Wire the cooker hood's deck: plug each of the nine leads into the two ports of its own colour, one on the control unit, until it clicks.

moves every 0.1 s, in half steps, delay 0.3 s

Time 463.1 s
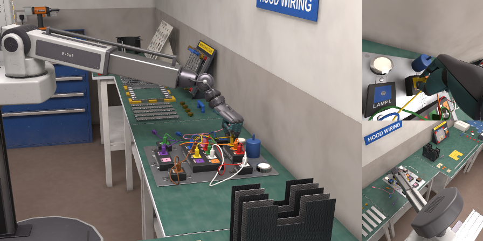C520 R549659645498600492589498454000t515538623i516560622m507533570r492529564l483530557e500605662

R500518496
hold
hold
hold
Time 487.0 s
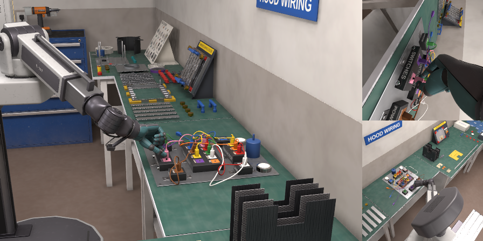C520 R487660612576563481521504598000t517539622i516561622m507533570r492529564l483530557e429615610

R506500500503500516500
R508498500507500530500t503514495i502488497
R508500500509500530500
R504500500507500526500
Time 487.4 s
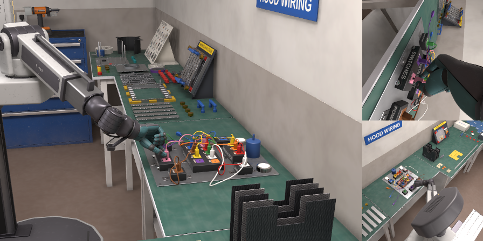C520 R487660612573566482521504598000t517538622i516560622m507533570r492529564l483530557e430614610

R504500500507500522500t503513495i502489497
R504500498507500520500i501490497
R504500498505500520500
R502500500505500522500t503514495
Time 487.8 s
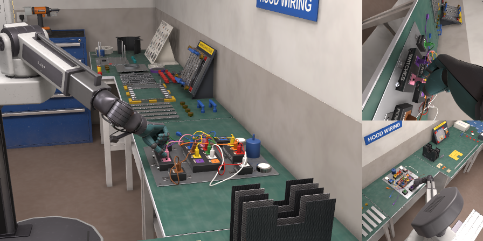C520 R488660612559579486520502598000t517537622i516560622m507533570r492529564l483530557e437609607

R502500500507500522500
R502500498507500520500
R504500498505500520500
R506500500505500520500
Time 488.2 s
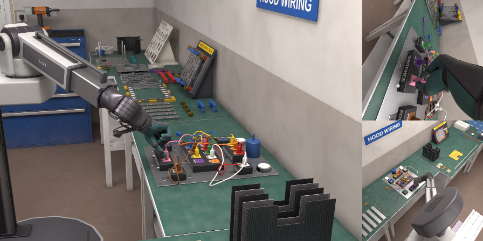C520 R488659612548587489520502598000t518538622i516560622m507533570r492529564l483530557e442607606

R508502500505500520500
R508502502505500520500t498515495i502488497
R506500502507500522500t498516494i502487497
R506500500507500522500
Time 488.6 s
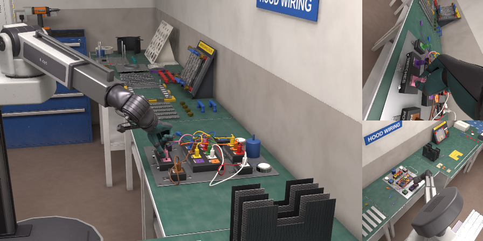C520 R488660612533594493520500598000t519538622i516560622m507533570r492529564l483530557e450605603

R506502500507500520500t500517493i502487496
R506502500505500520500
R506502500507500524500
R506502500507500526500
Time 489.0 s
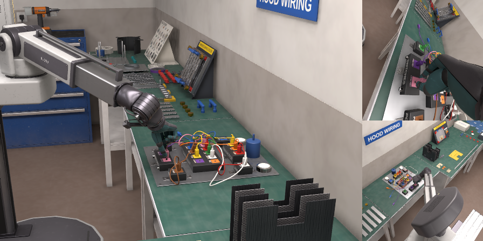C520 R488659612519598497520499598000t515538622i516561622m507533570r492529564l483530557e457604600

R502502500502500512500
R498502502498500494500
R498502502498500490500
hold
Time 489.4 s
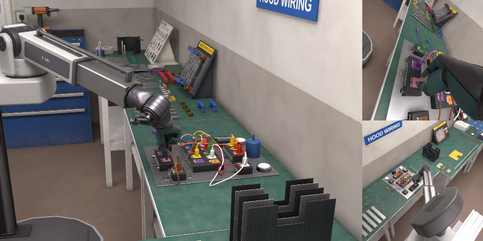C520 R489660611505600501520498598000t514539622i516561622m507533570r492529564l483530557e464604598

hold
R500506502t504518493i503483495
R500508502t504525489i504476492
R500510502t504525488
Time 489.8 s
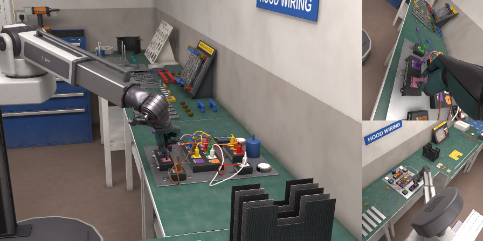C520 R488660612509600500520499598000t514539622i516561622m507533570r492529564l483530557e462604599

R500510502i503475491
R500510500t506525488
R502510498
hold
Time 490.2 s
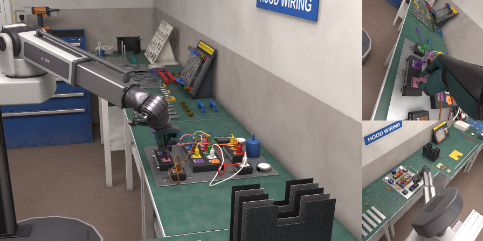C520 R488660612509600500520499598000t511540622i519560622m507533570r492529564l483530557e462605599

hold
Rt512524489
Rt513523489
hold
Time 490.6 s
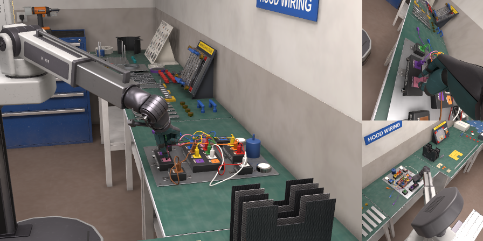C520 R488661611509600500520498598000t510540621i519560622m507533570r492529564l483530557e462605598

Rt512524489
Rt511521491
Ri501475491
hold
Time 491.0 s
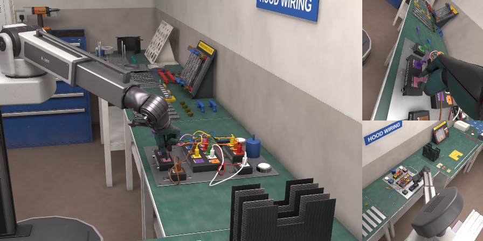C520 R488661611509600500520498598000t513540622i519560622m507533570r492529564l483530557e462605598

hold
hold
R504510504
R504514508
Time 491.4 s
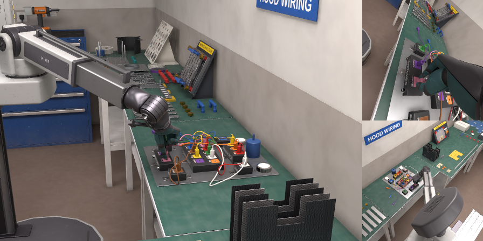C520 R488661611509600500520498598000t515536623i517558621m507533570r492529564l483530557e462605598

hold
R500516504t508527489i503480493
R500518502t507528488
R500518500
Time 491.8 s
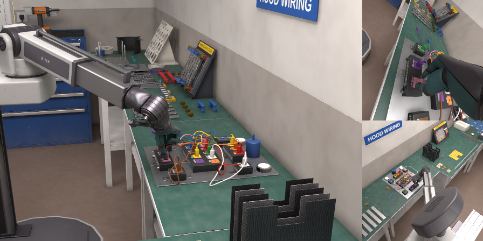C520 R488661612509600499520499598000t516534624i517556621m507533570r492529564l483530557e462605599

R502516498
R504516498
R502516500
hold
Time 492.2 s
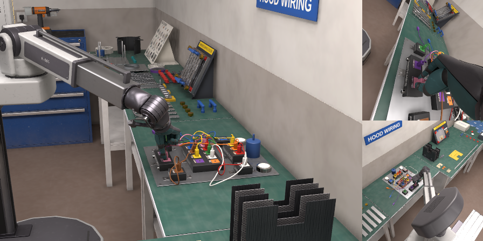C520 R488661612509600499520499598000t517534624i519556621m507533570r492529564l483530557e462606599

hold
hold
R502512500t497503498i498503501m499504517r499503514l499502513
R502508500t496500497i497508501
R502504500t496496497i496512502m500503513
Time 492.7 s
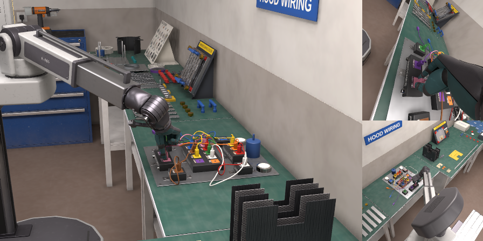C520 R488661612509600499520499598000t518534624i519556621m507533570r492529564l483530557e462606599

R502500502t497491498i495514501m500503509r500501503
R500498502t500492500i498508500m500503508l500500502
R500496502t501495501i500502500m500504507
R500492502i500498500m500503506
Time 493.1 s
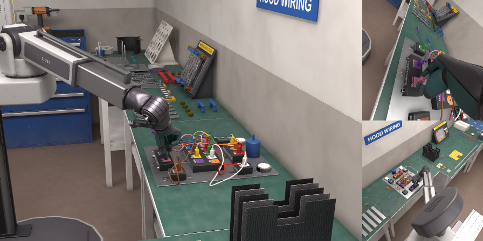C520 R489661612509600500520499598006t514531621i515568623m506535584r491532578l482532569e463606599

R500486502
R500476502i500499500
R500468502m499501502
R502466502m500499498
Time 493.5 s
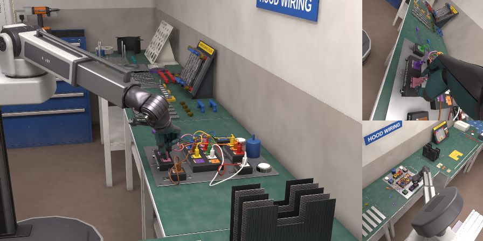C520 R489660612509600500520499598013t514526622i515570623m507537589r492532578l481532571e462605599

R502470502m500498496
R502482500m500498497
Rm500499498
hold
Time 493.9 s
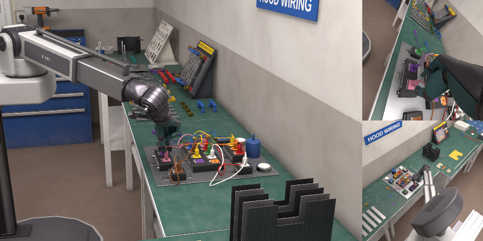C520 R488653612509600500520499598013t515526622i515570623m506538590r492532578l481532571e462599599

Rm500500499
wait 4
R502500502
hold
hold
R500502502
hold
R502498502500502500500
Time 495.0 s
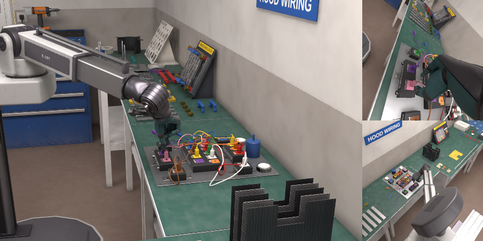C520 R489652612509600500520499598012t515526622i515569623m506536587r492532578l481532571e462597599

R502484504504516502500
R502470506508532506500
R502472506510544508500
R502480506512552506500
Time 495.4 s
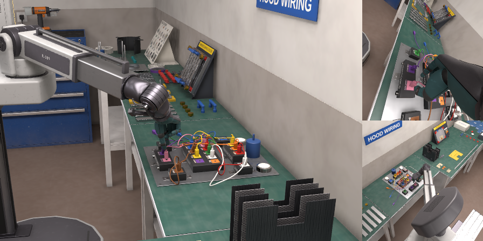C520 R489651612509600500522498598012t515526622i515569623m506536587r492532578l481532571e462597600

R502486508514554503500
R502490508514556503500
R500492508514556503500
R500492510516554499500
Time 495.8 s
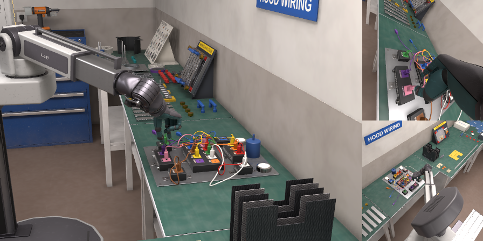C520 R489646614505600507558491581012t515526622i515569623m506536587r492532578l481532571e453594602

R500492510516554497500
R500494510514556497500
R500496510514556495500
R498500510514554493500
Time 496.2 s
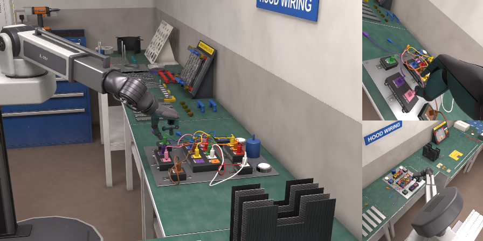C520 R489644616509598516586484549012t515526622i515569623m506536587r492532578l481532571e443595607

R498508508512548494500
R500516506508538494500
R502512504504522496500
hold
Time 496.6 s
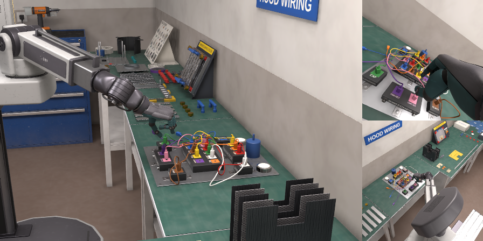C520 R489644618520596520597478511012t515526622i515569623m506536587r492532578l481532571e433597617

hold
hold
Rt505502500i501500500m500500501
Rt527514498i501526498m499506513r499501503l500501502
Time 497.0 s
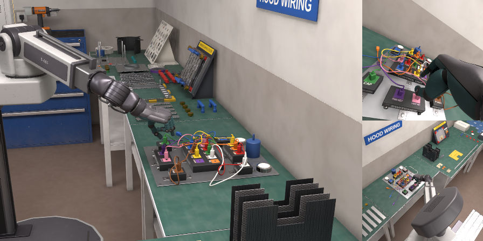C520 R489645618523595520597476501012t515526622i515569623m506536587r492532578l481532571e431599620

Rt546533487i503550488m497547536r496523531l498506513
Rt545550472i508557477m497586526r490570538l488537531
Rt522558459i507545472m499596498r493593517l479573519
Rt493550463i509524479m501563481r495584484l479577494
Rt485529478i505510489m501527483l489551480
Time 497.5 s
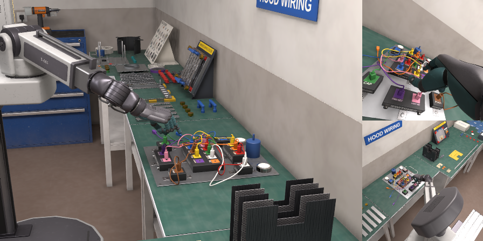C520 R489645618523595520597476501028t561555611i518616613m503580623r487556610l479542588e431599620

Rt489511493i503499500m501506495
Rt499495506i499463522m500480513r501496503l501503497
Rt499483516i495415514m500430518r503455523l503482514
Rt490472522i493404481m501398486r506407508l510442518
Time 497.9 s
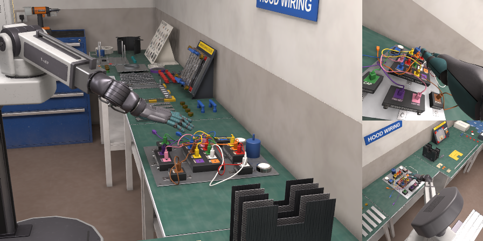C520 R489645618523595520597476501023t557603575i526639594m504643604r482639595l459618583e431599620

Rt477470519i495433459m501414457r508402470l518420493
Rt482479511i497473466m501455453r508435451l517434468
Rt489490504i499495490l514468468
Rt497496501i500498494m500497491l507492480
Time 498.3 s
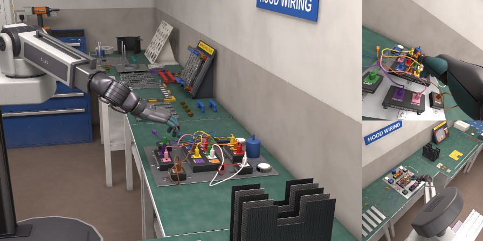C520 R489645618523595520597476501000t551582594i521545599m505554612r485568616l466579603e431599620

Rt498497501i500499496r500499497
R502514500t499498501r500500498
R502538500l501499498
R502556500l501500498
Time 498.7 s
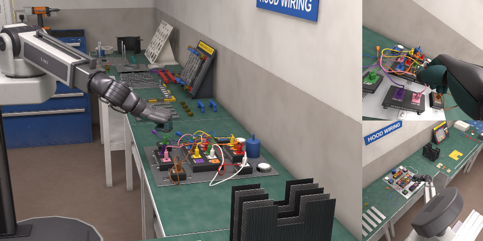C520 R489645618523595520597476501000t535567601i519532575m505529575r492526570l481529567e431599620

R500566500t499500500l501500499
R500562500
R502550500
R502534502
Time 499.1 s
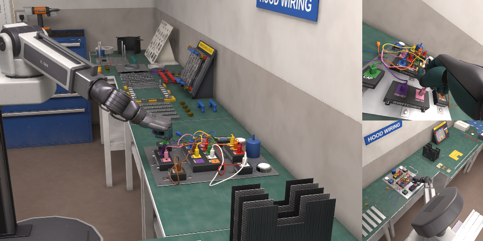C520 R489656618523595520597476501000t536565602i519532574m505529574r492526568l481529565e431607619

R502524502
R502518502
R502516502r499499499
R502518502
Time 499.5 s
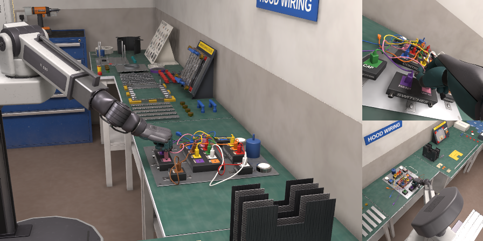C520 R489664618524595520597476501000t536565602i519532574m505529574r492527569l481529565e432614619

R504518500
R504520500m500501503
R504522502r500499501
R504524502m500501505r500499502
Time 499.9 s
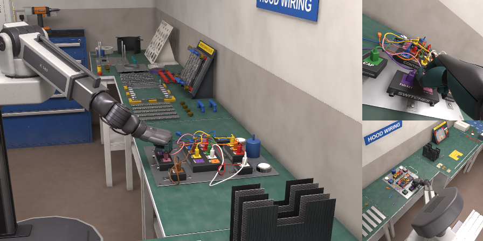C520 R489665618524595519597476501000t536565602i519532574m506528572r491526567l481529564e432615619

R504526502r500499503
hold
R502522502m499501506r500500504
Rm499501507
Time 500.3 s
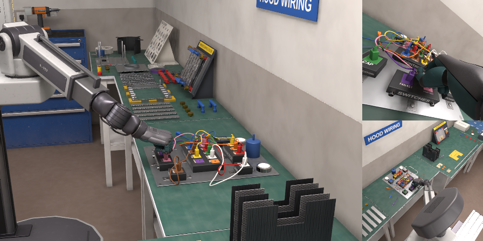C520 R489665618524595518597476501000t536565602i519532574m506529571r491526566l481529564e432615619

Rr500499505
Rm499501507
Rm499501508
hold
Rm499501509r500499505
R500524500
R502524500
Rm499501509
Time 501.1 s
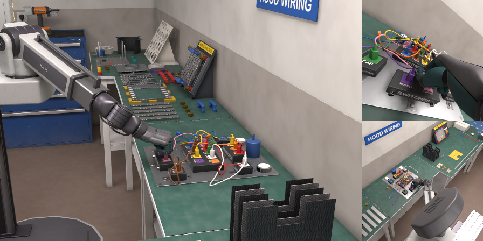C520 R489665618523596518597476501000t536565602i519532574m506529572r491526568l481529564e433616620

R502526502
hold
hold
R498518500m499501504
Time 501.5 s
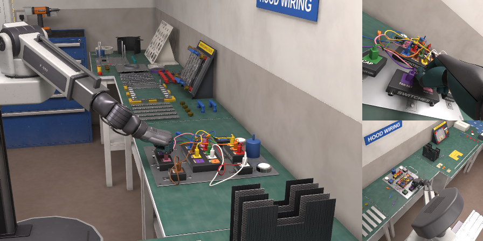C520 R489666618523596518597476501000t536565602i519532574m505529576r492526569l481529565e433616619

Rr501500501
R500520498m500500503
R502520500
Rr500499500
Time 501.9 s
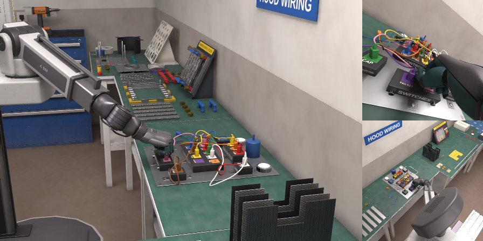C520 R489666618523595518597476501000t536565602i519532574m505530577r492526571l481529565e433616619

Rm500499503r499499499
Rm500499502
hold
Rm500498502r500500499
Rm500498501r500500498
hold
Rr500500498
R500512500m501498501
R502500502m501498500
R502484502
R500466500m500498499
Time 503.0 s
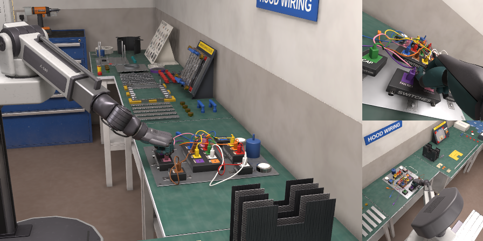C520 R489666618523595518597476501000t536565602i519532574m505530576r492526569l481529564e433616619

R498450500
R498440502
R498440500m500501500
R500446500
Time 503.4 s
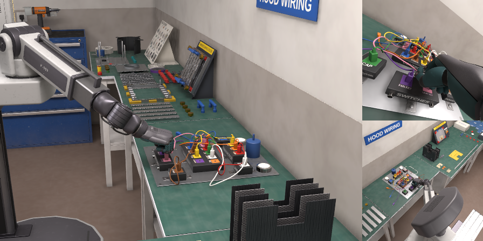C520 R489662618523595520597476501000t536565602i519532574m506528576r492526569l481529564e432611619

R502462500
R502482502m500501499
Rt499500499
Ri501500500m500500499
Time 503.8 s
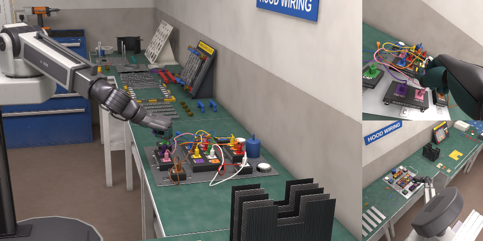C520 R489649618523595520597476501000t536565602i519532574m506528576r492526569l481529564e431601619

R502502500m500500499
Ri500501500
hold
Rt499498501i501501505
Rt499485510i501508526m500501502r500501500
Rt496462520i502532545m501501503r500501502l501501502
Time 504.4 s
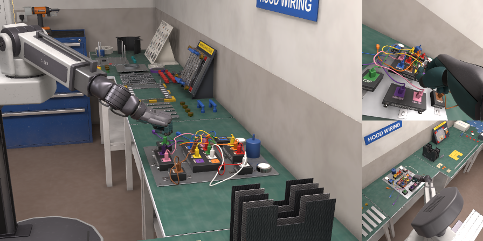C520 R489648618523595520597476501000t536565601i518532575m506529574r492526569l481529564e431601619

Rt486442519i501555540m501503507r500502504l501502504
Rt483443510i498559518m500506510r499504507
Rt485459501i496542500
Rt491479498i496521496m500504505r499502504l501501502
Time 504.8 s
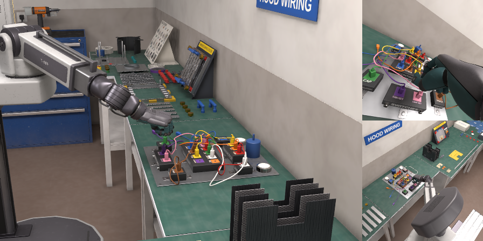C520 R489648618523595520597476501000t531531620i521561619m506530578r492527571l481530566e431601619

Rr500501502l501501502
Rt498498500
R502490504t499506501i499497501r500501501l500502502
R502470508t499510500i499494502
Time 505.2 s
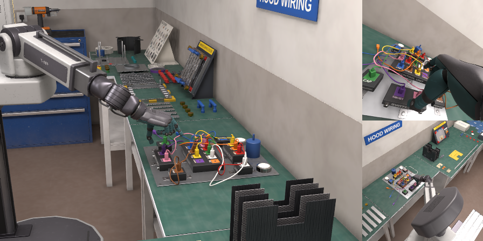C520 R489648618523595520597476501063t516491622i517603619m506536586r491530577l482531568e431601619

R505454528506494504500t500512500i499491502l500501501
R510450556514482507500t500511500i500490503
R515460581520472511500t500510500i500491502
R518476597523466515500t500510500i500493501
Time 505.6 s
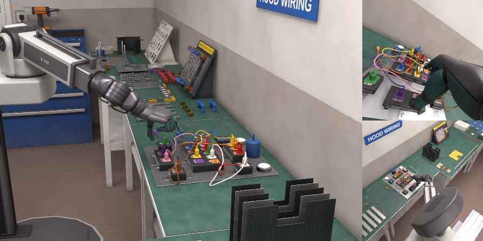C520 R489644619523595520597476501055t515498622i515599620m506536586r491532578l482532570e431599620

R520494605525466517500t500508500i500493501
R520508609525468517500t500506500i500492501
R518520609523468517500t500505500i500490501
R518530607521468519500t500504500i500489500
